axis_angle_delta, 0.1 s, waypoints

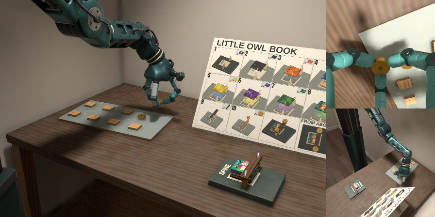R 579 -246 902, 0 0 -100, -37 93 0, 23, tips 0 -20 136, 17 10 136, -16 9 136. Base. Camera -461 -374 1330, 92 10 -39, 12 -99 2

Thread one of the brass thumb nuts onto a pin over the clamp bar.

position: -0.9 0.1 1.2; gripper: 0.8; thumb: 0.0 0.2 -0.1; index: -0.3 -0.3 -0.1; middle: 0.3 -0.3 -0.2
base: 0.0 0.0 0.0
